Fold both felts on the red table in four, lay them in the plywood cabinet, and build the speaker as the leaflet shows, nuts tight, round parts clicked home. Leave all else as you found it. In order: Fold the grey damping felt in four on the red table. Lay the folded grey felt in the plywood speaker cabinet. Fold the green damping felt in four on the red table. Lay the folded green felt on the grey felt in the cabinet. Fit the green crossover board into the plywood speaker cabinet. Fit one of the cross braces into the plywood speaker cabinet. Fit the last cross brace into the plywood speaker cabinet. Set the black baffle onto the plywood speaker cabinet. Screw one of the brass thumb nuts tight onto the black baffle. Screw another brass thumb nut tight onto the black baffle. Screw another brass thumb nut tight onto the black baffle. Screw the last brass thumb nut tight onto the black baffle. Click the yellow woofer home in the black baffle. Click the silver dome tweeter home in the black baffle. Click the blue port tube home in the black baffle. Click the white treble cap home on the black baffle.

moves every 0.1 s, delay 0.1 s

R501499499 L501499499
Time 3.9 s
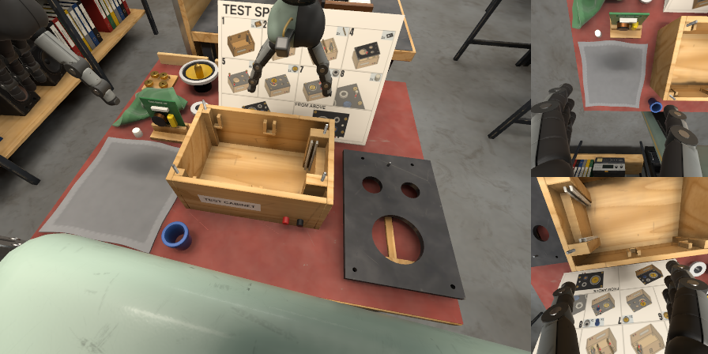C558 R513577351500600500403500524126t500425645i523574647m500574647r477574647e558496289 L423560327500600500597500477126t500576645i523426647m500426647r477426647e389485258

R501497499 L501497499
R501491498e499493501 L501491498e500492502
R501483498e500484501 L501483498e500483502
R501477498e498479501 L501476498e501478501
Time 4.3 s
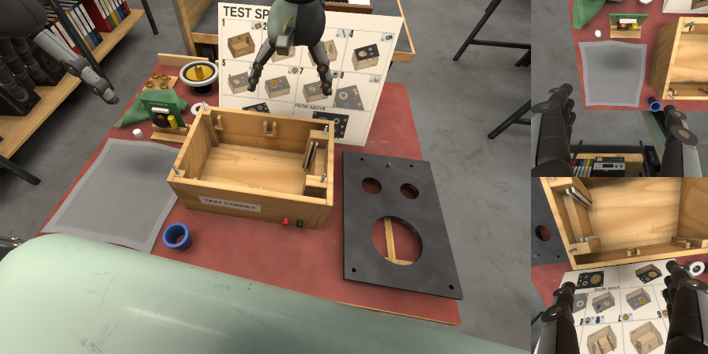C558 R513576351500600499403501524126t500425645i523574647m500574647r477574647e558497289 L423560327501600500597500477126t500576645i523426647m500426647r477426647e389486258

R501473498e496478499 L500472498e504476500
R501475499e497479500 L500475499e503478501
R501478499e498480501 L501478499e501479502
R501479499e498481501 L501479499e500479502
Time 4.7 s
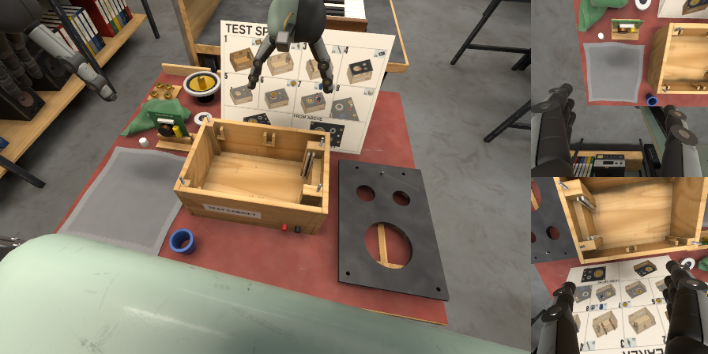C558 R514575351500600500403501524126t500425645i523574647m500574647r477574647e558496288 L423558327500600500597500477126t500576645i523426647m500426647r477426647e390485258

R500479499e498480501 L501479499e500479502
R500479498e499480501 L501479499e500479502
R501481498e499481502 L501480498e499480503
R501485499e501483503 L501485498e497483504
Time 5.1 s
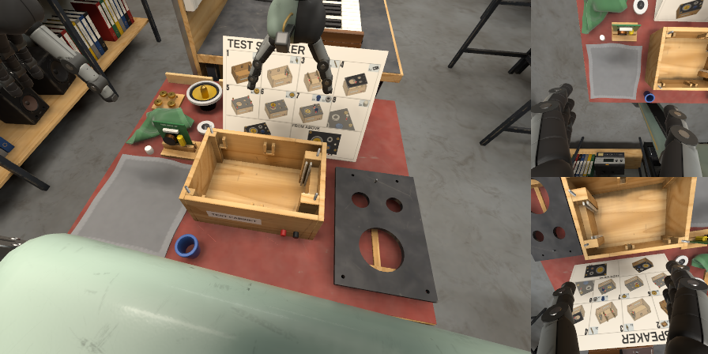C558 R513575351500600500403501524126t500425645i523574647m500574647r477574647e558496288 L423559327501600500597500477126t500576645i523426647m500426647r477426647e390485257

R501493499 L501493499
hold
hold
hold
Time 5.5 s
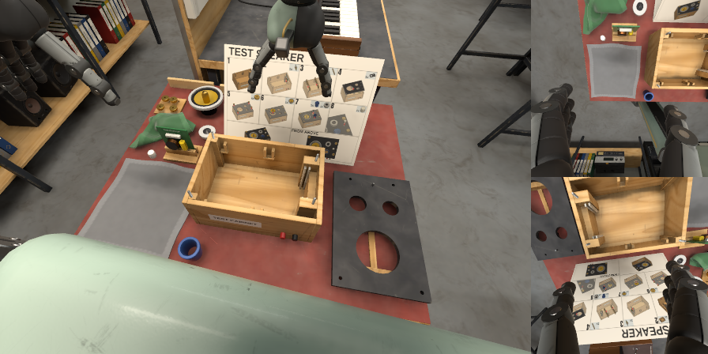C558 R513577351500600499403501524126t500425645i523574647m500574647r477574647e558496289 L423560327501600500597499477126t500576645i523426647m500426647r477426647e389485258

hold
hold
B496504500
B488512500
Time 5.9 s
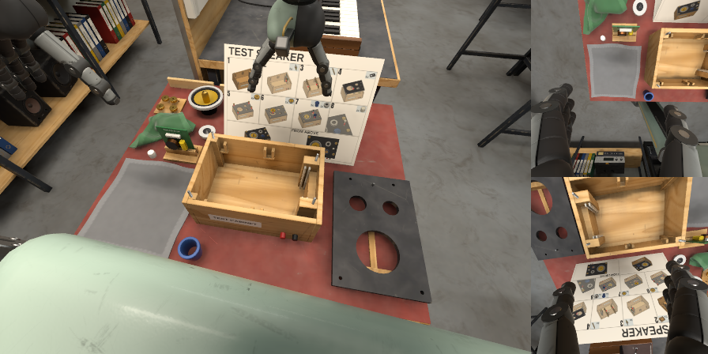C558 R513577351500600499403501524126t500425645i523574647m500574647r477574647e558496289 L423560327500600500597500477126t500576645i523426647m500426647r477426647e389485258

B478521500
L496499495 B469529500
B463535500
B458540499
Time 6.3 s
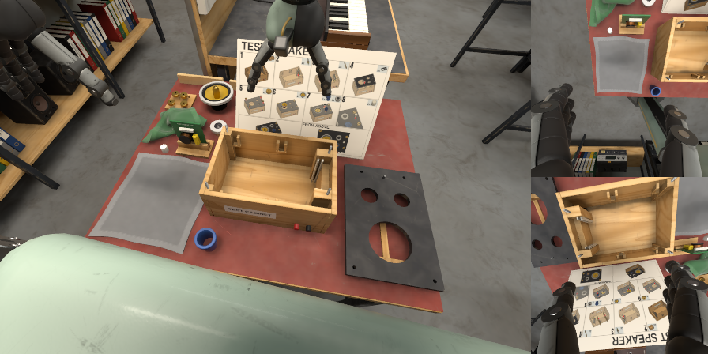C558 R513577350500600499403500524126t500425645i523574647m500574647r477574647e560496289 L422560326500600500597500477126t500576645i523426647m500426647r477426647e390485258

B454543499
B454543500
B456541500
B459539500
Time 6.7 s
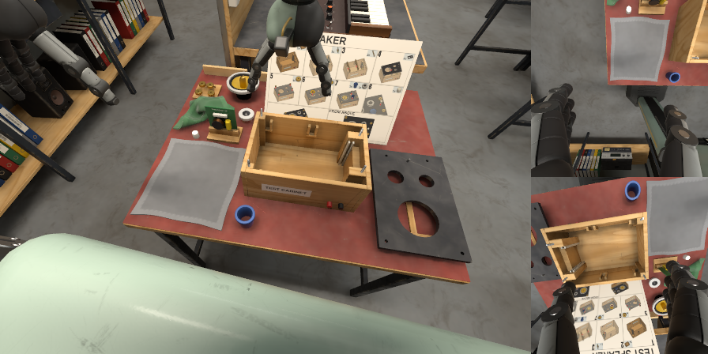C558 R513577351501600500403501524126t500425645i523574647m500574647r477574647e561496291 L423560327501600500597499477126t500576645i523426647m500426647r477426647e392485260

B464534499
B470528500
B478521500
B488512500
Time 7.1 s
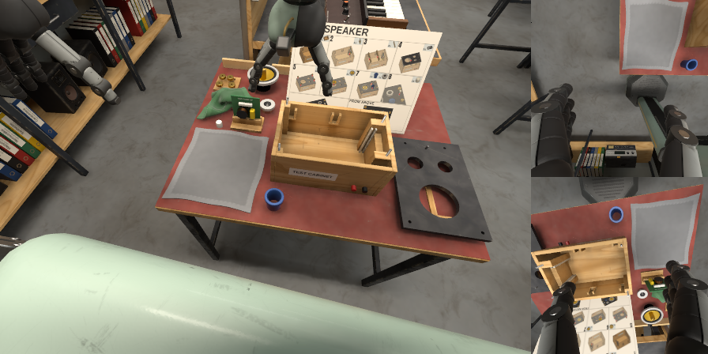C558 R514577351501600500403501524126t500425645i523574647m500574647r477574647e561496290 L423560328501600500597499477126t500576645i523426647m500426647r477426647e392485260

B496505500
B501507500
B502518500
B501530500
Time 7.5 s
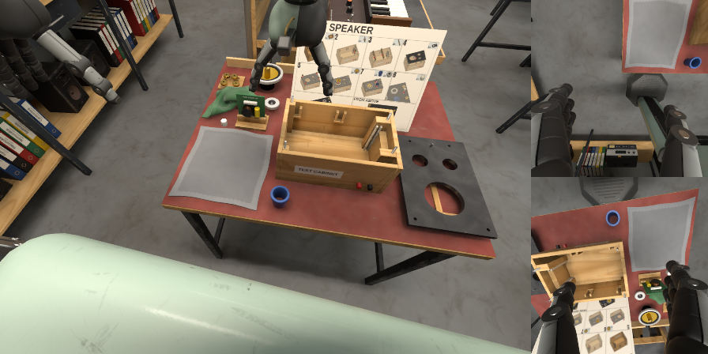C558 R514577351500600499403500524126t500425645i523574647m500574647r477574647e558496289 L423560328500600500597500476126t500576645i523426647m500426647r477426647e389485258

B501539500
B501547500
B502553500
B502557500
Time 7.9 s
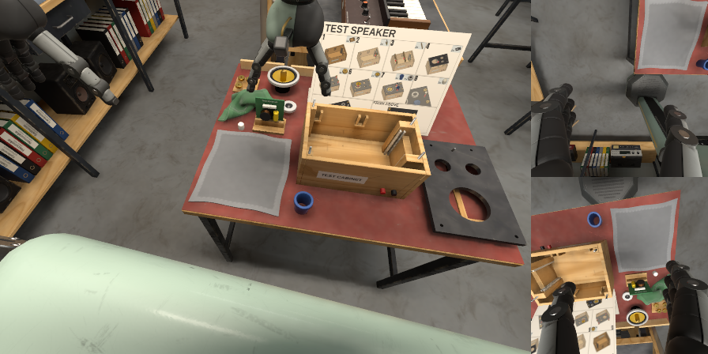C558 R513577351501600500403501524126t500425645i523574647m500574647r477574647e561496288 L422560327501600500597500477126t500576645i523426647m500426647r477426647e392485257

B502557500
B502557499
B502553500
B502549500
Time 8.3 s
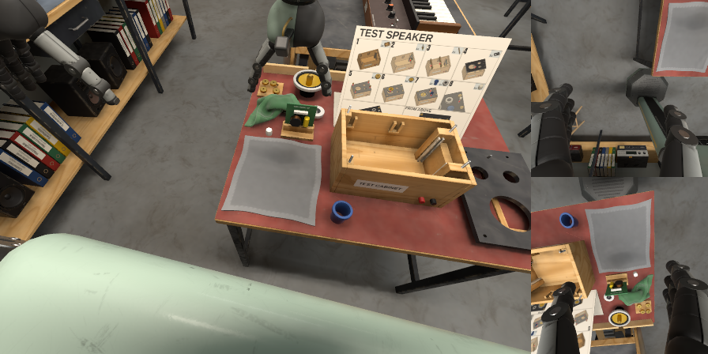C558 R513577351501600499403501524126t500425645i523574647m500574647r477574647e561496288 L423560327501600500597499477126t500576645i523426647m500426647r477426647e392485257

B502542500
B502533500
B501524500
B500513500
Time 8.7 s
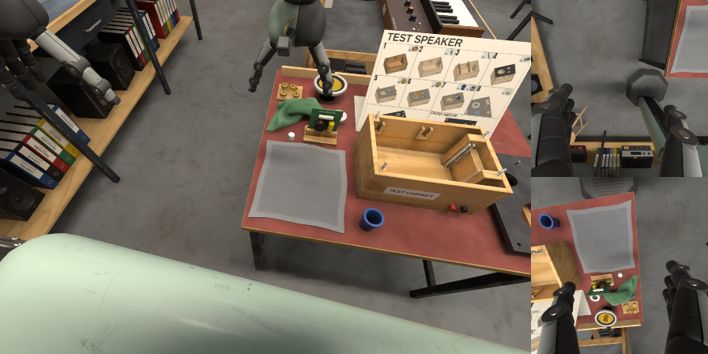C558 R514577351501600499403501524126t500425645i523574647m500574647r477574647e561496288 L423560327501600500597499477126t500576645i523426647m500426647r477426647e392485257

B500504496
B500500483
B500499465
B500500452
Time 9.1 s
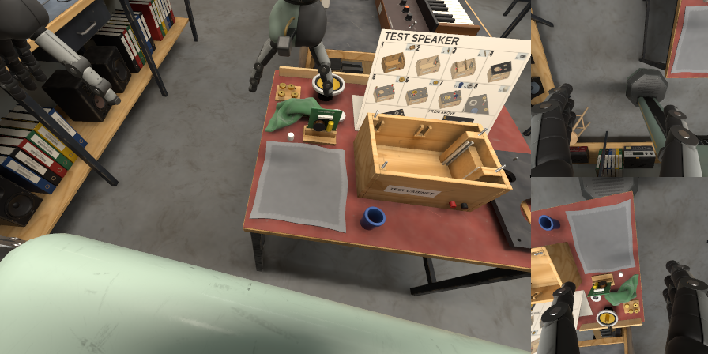C558 R514576351500600500403501524126t500425645i523574647m500574647r477574647e558496290 L423560327500600500597500477126t500576645i523426647m500426647r477426647e389485257

B500500450
B500501459
B500500475
hold
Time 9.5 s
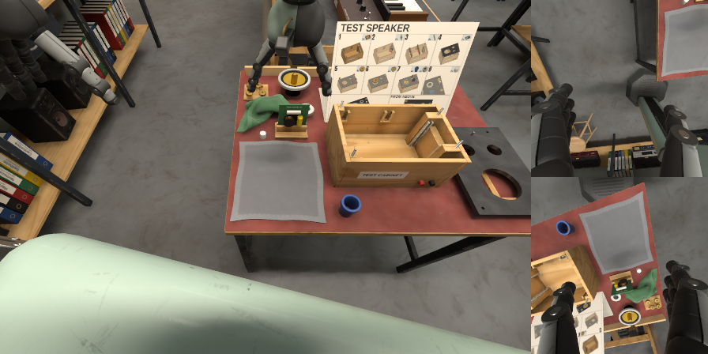C558 R513577351500600499403500524126t500425645i523574647m500574647r477574647e557496289 L423560327500600500597500477126t500576645i523426647m500426647r477426647e388485257

hold
hold
hold
hold
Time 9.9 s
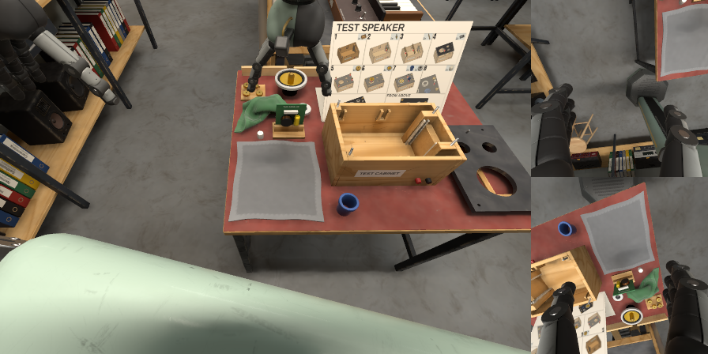C558 R513577351501600500403501524126t500425645i523574647m500574647r477574647e558496289 L423560327501600500597500477126t500576645i523426647m500426647r477426647e389485258

hold
hold
hold
hold
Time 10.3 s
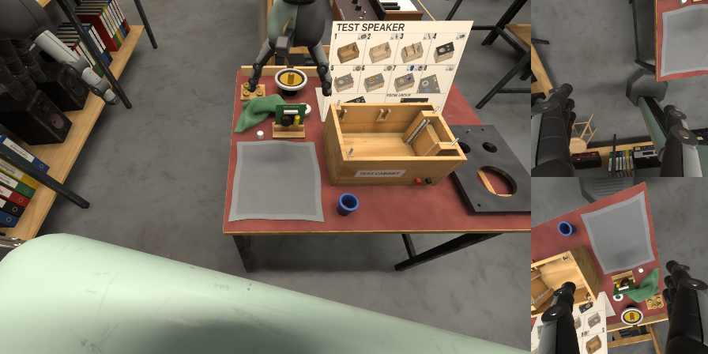C558 R513577351500600499403501524126t500425645i523574647m500574647r477574647e558496289 L423560327500600500597500477126t500576645i523426647m500426647r477426647e389485258

hold
L499500498500498499500
L497501497501496498500
L495502496501495498500
L494503495501493497500
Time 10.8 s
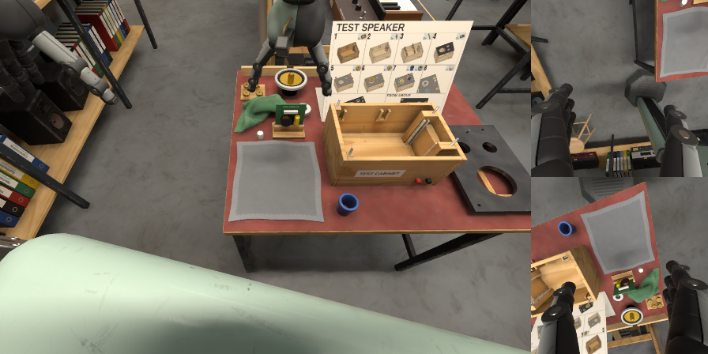C558 R513577351500600499403501524126t500425645i523574647m500574647r477574647e558496289 L422560327502600501598498479126t500576645i523426647m500426647r477426647e387486257

L493504495501491495500
L492506494500490494500e486513493
L492509494500488494500e485515492
L494511493500487493500
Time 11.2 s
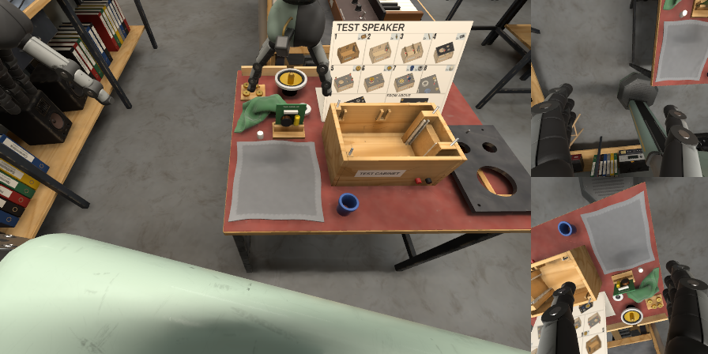C558 R513577351500600499403501524126t500425645i523574647m500574647r477574647e558496289 L418563325509600502599491492126t500576645i523426647m500426647r477426647e382491254

L495512493499487492500
L496514493498486491500
L500517494498486491500
L504519494497487490500
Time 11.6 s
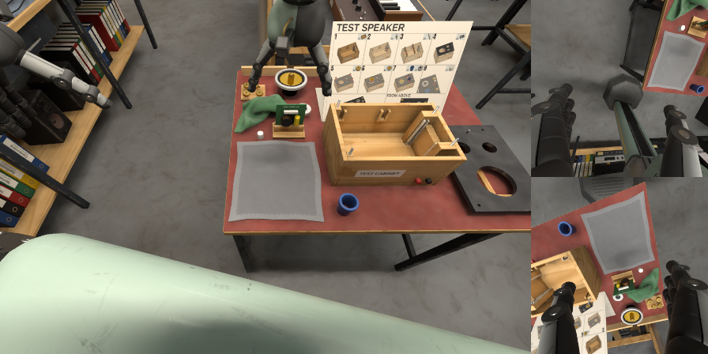C558 R513577351500600499403501524126t500425645i523574647m500574647r477574647e558496289 L416568323521598504597479513126t500576645i523426647m500426647r477426647e373502250

L508520494496487490500e480536502
L512520495495487490500e481539506
L517520497494489490500e483540510
L522520497493490490500e487539515
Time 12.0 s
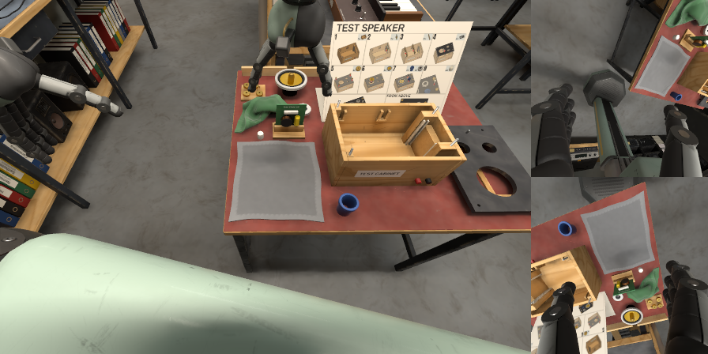C558 R514577351500600499403501524126t500425645i523574647m500574647r477574647e559496289 L419578321535594503588466533126t500576645i523426647m500426647r477426647e364518250

L527519497492491491500e489539519
L531518498492493492500e493537524
L535516497492494493500e497536528
L537513497492495495500e499534532
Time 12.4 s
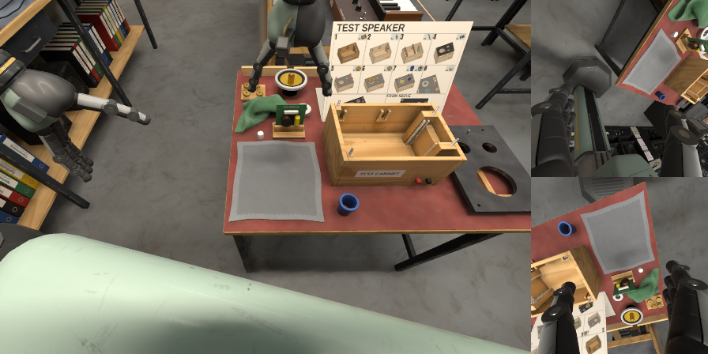C558 R514577351500600499403501524126t500425645i523574647m500574647r477574647e559496289 L430586321548588498577459549126t500576645i523426647m500426647r477426647e359534258

L538511496492497497500e503528536
L538509495492498498500e507522537
L538507493493499500500e510517539
L537505492494500502500e513512539
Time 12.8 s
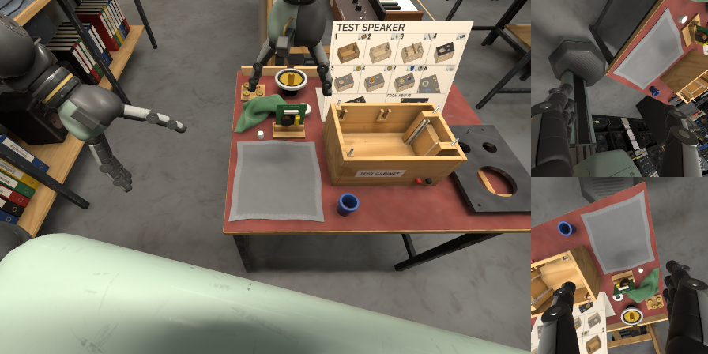C558 R514577351500600499403501524126t500425645i523574647m500574647r477574647e559496289 L446592319553584490572462558126t500576645i523426647m500426647r477426647e360547272

Re498501502 L534504491494500504500e515505540
L531504490495500506500e517499538
L527503491497499508500e518493536
L523503490498499510500e521489536
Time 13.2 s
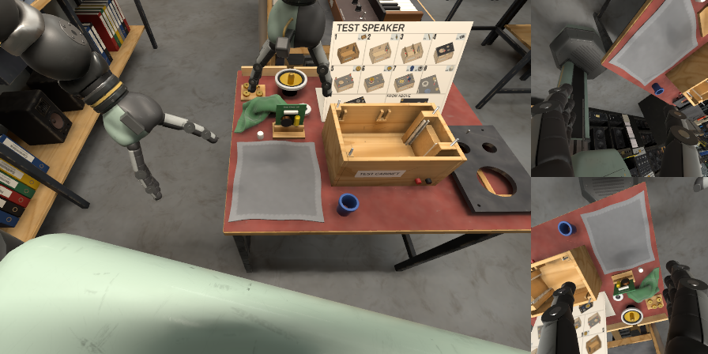C558 R514577351500600499403501524126t500425645i523574647m500574647r477574647e559496289 L461594316548586482574472562126t500576645i523426647m500426647r477426647e367550289

L519502491500499510500e521485531
L515502492501499510500e522483527
L510502494502498511500e520479523
L506502495502497512500e521477521
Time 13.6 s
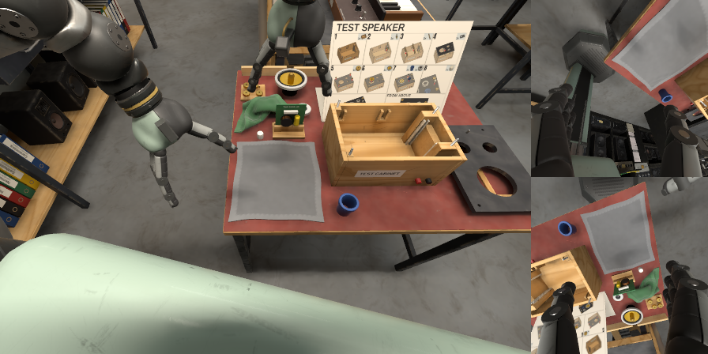C558 R513577351500600499403501524126t500425645i523574647m500574647r477574647e558496289 L469596312535592482576484563126t500576645i523426647m500426647r477426647e376543303

L504502496503497512500e521477519
L502502497504497511500e519476514
L500501498505496510500e517477510
L498500500505496509500e516478507
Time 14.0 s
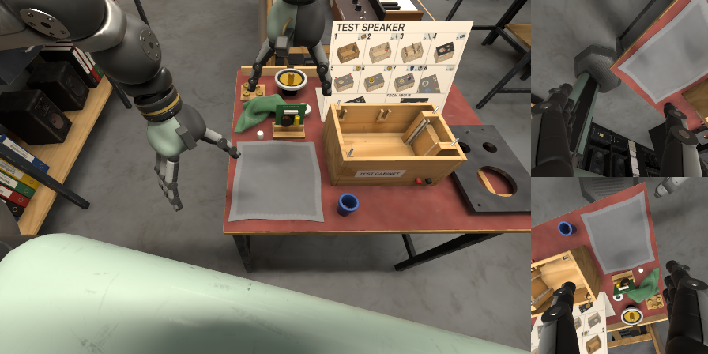C558 R513577351500600499403501524126t500425645i523574647m500574647r477574647e558496289 L470597311519597487575494566126t500576645i523426647m500426647r477426647e385533310

L496500500505497508500e515480505
L496499501504497507500e513482503
L496499501504497506500e512485502
L497499501504497506500e510487503
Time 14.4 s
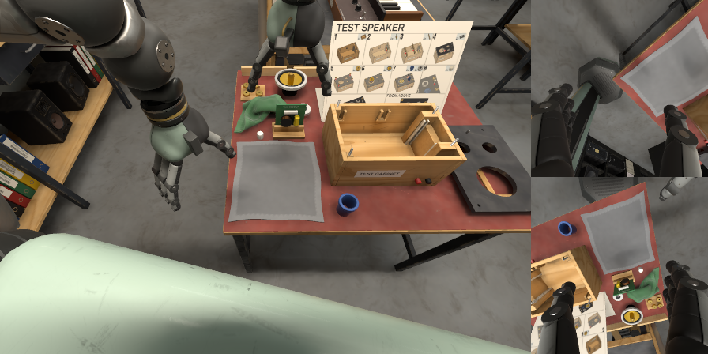C558 R513577351500600499403501524126t500425645i523574647m500574647r477574647e558496289 L468598312507600495571499570126t500576645i523426647m500426647r477426647e391524313

L498499500503498504500
L498499500502498503500
hold
hold
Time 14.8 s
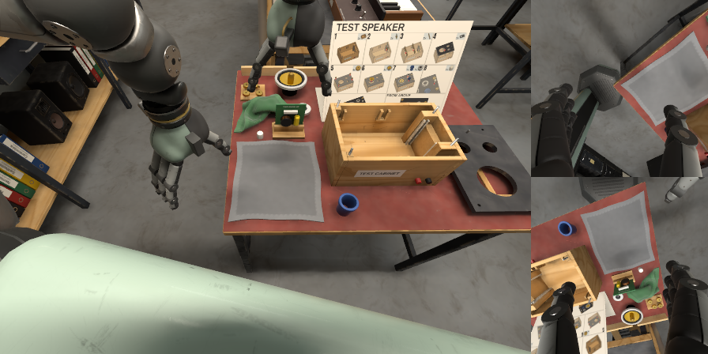C558 R513577351500600499403501524126t500425645i523574647m500574647r477574647e558496289 L467598313501600499569500573126t500576645i523426647m500426647r477426647e394520313

hold
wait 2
L502498498
hold
L501498498
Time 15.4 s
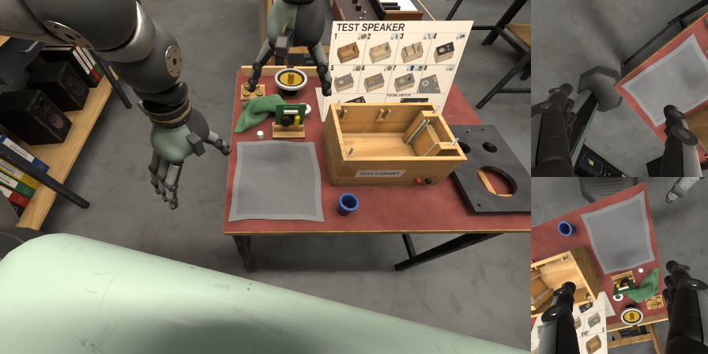C558 R513577351500600499403501524126t500425645i523574647m500574647r477574647e558496289 L467598313500600500568500573126t500576645i523426647m500426647r477426647e395519314

hold
hold
R503503493500503500500t500501500i500499500m500499500r500499500 L503501499500499500500t500498500i500502500m500502500r500502500e503496500
R507508487500506500500t500505500i500495500m500495500r500495500 L506503498500498500500t500495500i500505500m500505500r500505500e506492500
R511514480500510500500t500508500i500492500m500492500r500492500e523499498 L510506498500496500500t500492500i500508500m500508500r500508500e510493504
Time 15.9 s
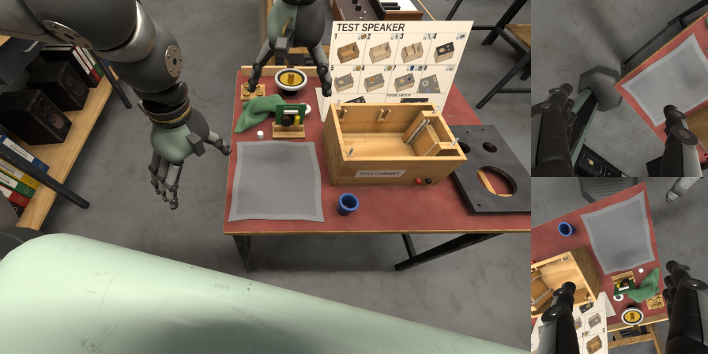C558 R514577350501600499403501525126t500425645i523573647m500573647r477573647e560496289 L467598313500600499568500573126t500575645i523427647m500427647r477427647e395519313

R513517475500513500500t500510500i500491500m500491500r500491500e526499496 L512508498500495500500t500490500i500509500m500509500r500509500e512495506
R512518474500514500500t500510500i500490500m500490500r500490500e528504499 L511508498500495500500t500490500i500510500m500510500r500510500e512496506
R511519474500513501500t500508500i500490500m500490500r500490500e528508501 L510508498500495500500t500492500i500510500m500510500r500510500e512496506
R511519475500513501500t500507499i500489499m500489499r500489499 L510509498500495500500t500493500i500511500m500511500r500511500e513496506
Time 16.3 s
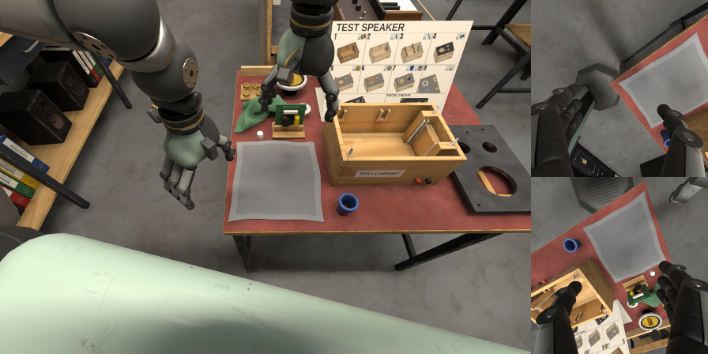C558 R518584341501600500409501542109t500436646i523562647m500562647r477562647e571496288 L471601313500600499563500577109t500564645i523438647m500438647r477438647e399516315

R511518477500514500500t500506499i500489499m500489499r500489499 L510510498501495500500t500494500i500511500m500511500r500511500e513496506
R511518478500514500500t500506500i500489500m500489500r500489500 L510509498501494500500t500494500i500511500m500511500r500511500e513497506
R511518478500514500500t500507499i500489500m500489500r500489500 L509509498500494500500t500493500i500511500m500511500r500511500e513497505
R510518479500514500500t500508499i500489500m500489500r500489500 L509510498500495500500t500492499i500511500m500511500r500511500e513497505
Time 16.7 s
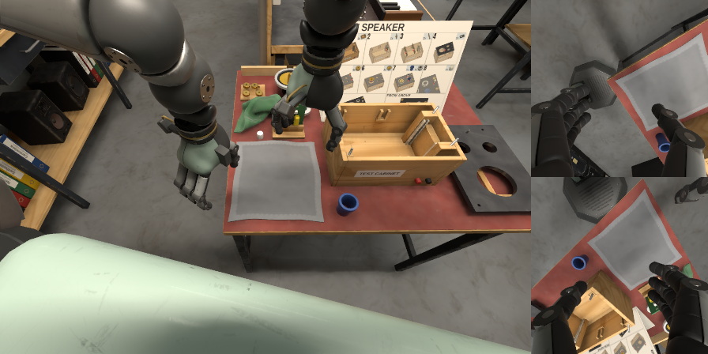C558 R522593331500600500420500560088t500443645i523549646m500549646r477549646e581500288 L475606312500600500557500582088t500557646i523451647m500451647r477451647e405514318

R509519481500513500500t500509500i500489500m500489500r500489500 L508510499500495500500t500491499i500512500m500512500r500512500e512498506
R508518483500513500500t500510500i500489500m500489500r500489500 L507511498500495500500t500490500i500512500m500512500r500512500e511501507
R507518484500514500500t500510500i500489500m500489500r500489500 L507511499501495500500t500490500i500512500m500512500r500512500
R507518485500514500500t500510500i500494500m500494500r500494500 L506511498500495500500t500490500i500505500m500505500r500505500
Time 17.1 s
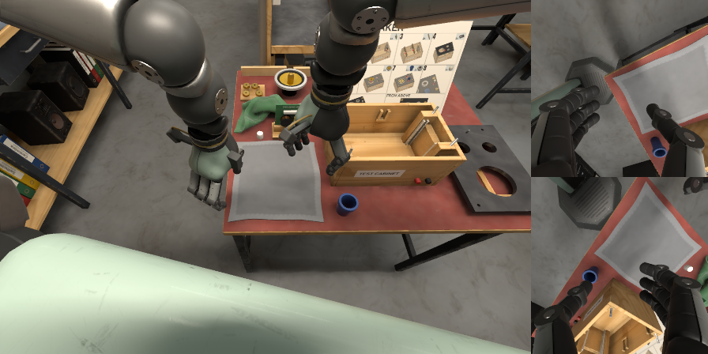C558 R526601323500600500434500575066t500452645i523536646m500536646r477536646e588505289 L479611312500600500550500587065t500548645i523465647m500465647r477465647e411513320

R507518487500514500500t500510500i500495500m500495500r500495500 L506511498500495500500t500490500i500505500m500505500r500505500
R506518489500514500500t500511500i500496500m500496500r500496500 L505511499501495500500t500490500i500504500m500504500r500504500
R505518490500513500500t500512500 L504511499500495500500t500489500
R504518492500510500500t500505499i500497499m500497499r500497499 L504511499500496500500t500495499i500504499m500504499r500504499
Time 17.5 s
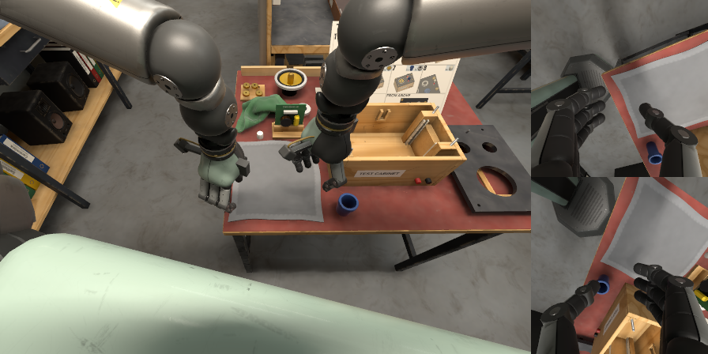C558 R529610318500600500451500587047t500463645i523528646m500528646r477528646e592510291 L481616312500600500543500590047t500537645i523472647m500472647r477472647e415515323

R503517493500506500500t500518495i500489498m500489498r500489498 L503512498500497500500t500482495i500510497m500510497r500510497
R503517493500505500500t500502500i500499500m500499500r500499500 L503512498500497500500t500498500i500499500m500499500r500499500
R503517494500504500500t500504500i500499500m500499500r500499500 L503512498500497500500t500497500i500499500m500499500r500499500
R503518494500504501500t500496502i500505501m500505501r500505501 L503513499501498499500t500503501i500495501m500495501r500495501
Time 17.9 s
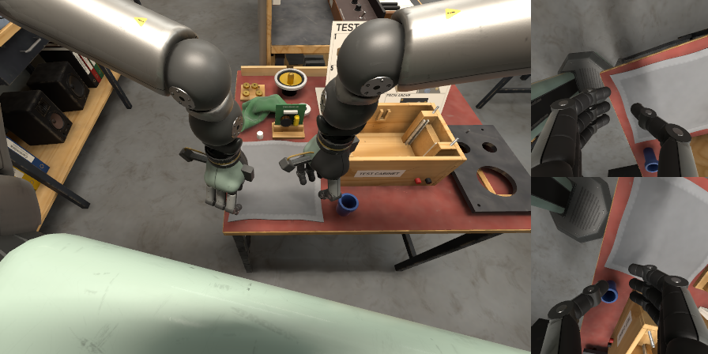C558 R530618315501600500462500593027t500476643i523521645m500521645r477521645e594516293 L482621312499600499538501593028t500525643i523479645m500479645r477479645e418519326

R503517495500504501500t500498501i500503501m500503501r500503501 L503513499501498499500t500501501
R502517495500504500500 L502513499500497500500
R502517495500504500500 L502514499500497500500
R502517495500504500500 L502514499500498500500
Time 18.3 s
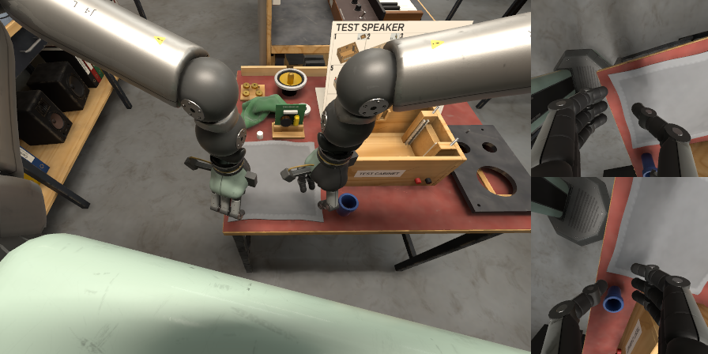C558 R531625313500600500468500595034t500473645i523525647m500525647r477525647e595521295 L484627312500600500534500594035t500527645i523475646m500475646r477475646e420523328

R502517496501504500500 L502514499500498500500
R502517496501504500500 L502514499500497500500
R501517496500504500500 L501515498
R501517497500504500500 L501515499501498500500
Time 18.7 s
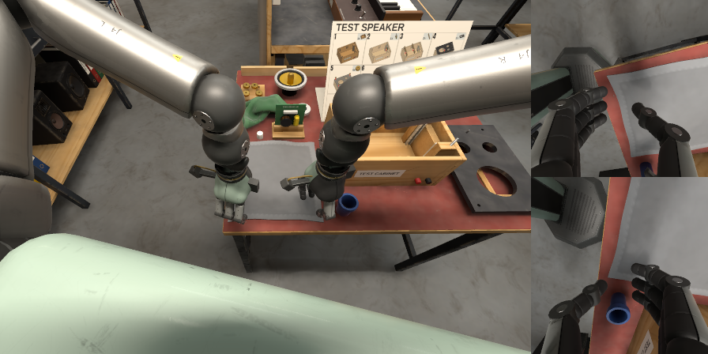C558 R532633311500600500474500597035t500473645i523526647m500526647r477526647e595527297 L484634312500600500531501595035t500527645i523474646m500474646r477474646e423528331

R501516498500504500500 L501514499501497500500
R500512499500503500500 L501512499
R500509499500502500500 L500509499500499500500
R500504499
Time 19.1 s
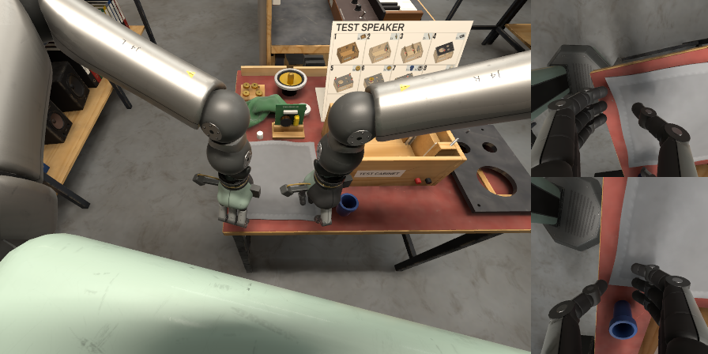C558 R532640311500600500479500598035t500473645i523526647m500526647r477526647e595532298 L485640312500600500527500596035t500527645i523474646m500474646r477474646e425533332

L500500499
hold
hold
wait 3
R500499498 L499499500
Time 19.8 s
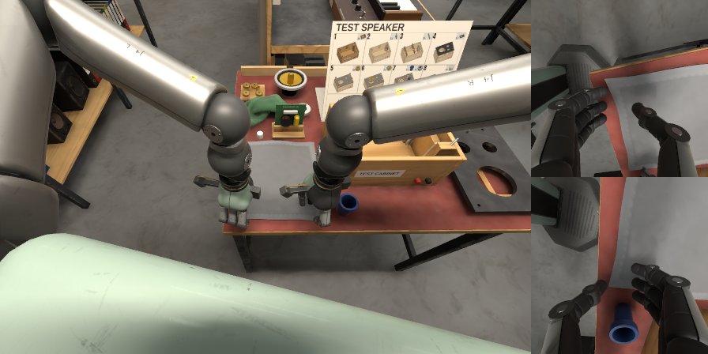C558 R532642311500600500480500598035t500473645i523526647m500526647r477526647e595533299 L485642312500600500527500596035t500527645i523474646m500474646r477474646e425534333

hold
hold
hold
R500501501 L501501501500497500500
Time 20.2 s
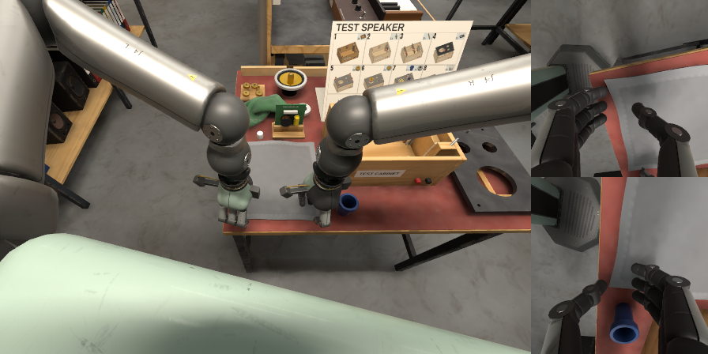C558 R532641310500600500480500598035t500473645i523526647m500526647r477526647e595533299 L484642312500600500527500596035t500527645i523474646m500474646r477474646e425534333

R499502503 L501503504500495500500
R498504504 L501504506500493500500
R498505505 L500505507500491500500
R499506505 L500506506500489500500
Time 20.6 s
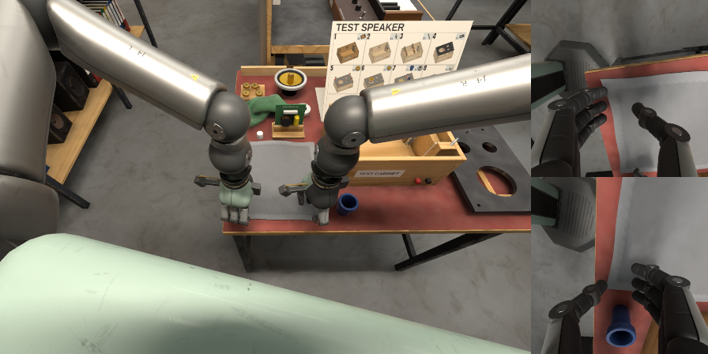C558 R532643312500600500480500598035t500473645i523526647m500526647r477526647e594534299 L485643315500600500519500598035t500527645i523474646m500474646r477474646e424535333

R499506503 L501506504500490500500
R500506501 L501505501501494500500
R500505500 L500505500501497500500
R500505499 L500506499
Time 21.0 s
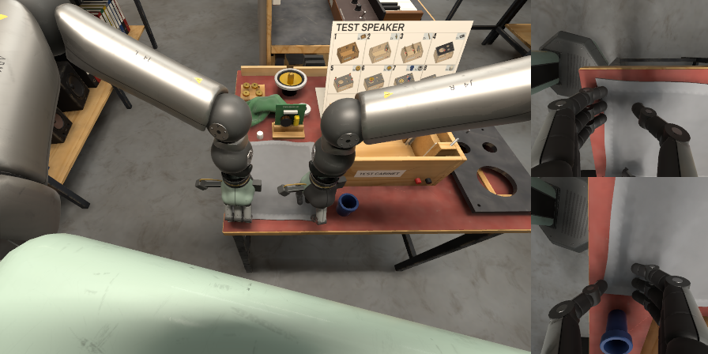C558 R531646314500600500480500598035t500473645i523526647m500526647r477526647e593536300 L485646317500600500507500600035t500527645i523474646m500474646r477474646e424538333

R500505499 L500506499
R500504499 L500504498
R500503499 L500502498
L500502499
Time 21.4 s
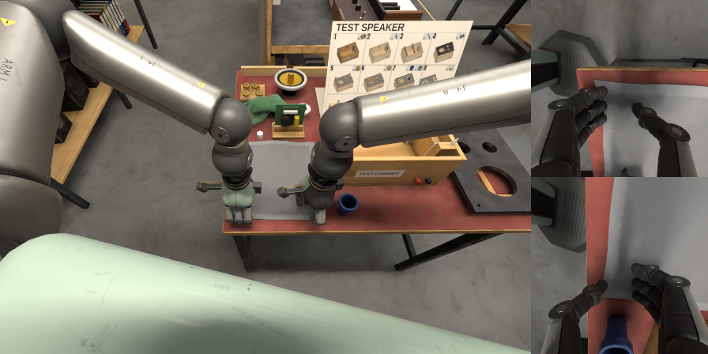C558 R531648314500600500480500598035t500473645i523526647m500526647r477526647e593538301 L485648317500600500506500600035t500527645i523474646m500474646r477474646e424540334

hold
hold
R500501500 L500503499i500500501
R500502501 L500504499m500500501r500500501
R500502500 L500505498t500501500
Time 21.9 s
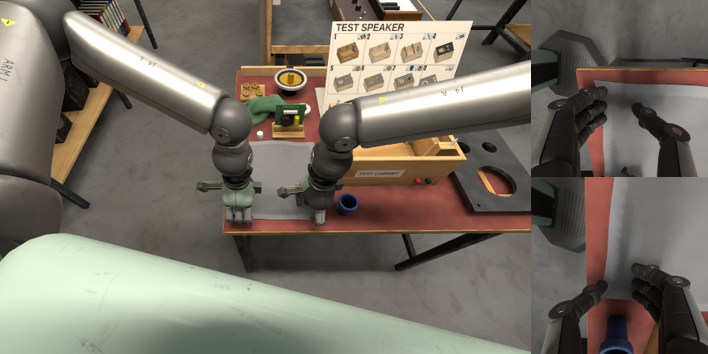C558 R531649314500600500480500598035t500473645i523526647m500526647r477526647e593539301 L485648317500600500506500600035t500527645i523474646m500474646r477474646e424540334

R501502500 L500506498
R501502500 L500506499i500499501m500499501
Rr500501500 Lr500499501
Ri500501500m500501500 Lr500498501
Lm500498501
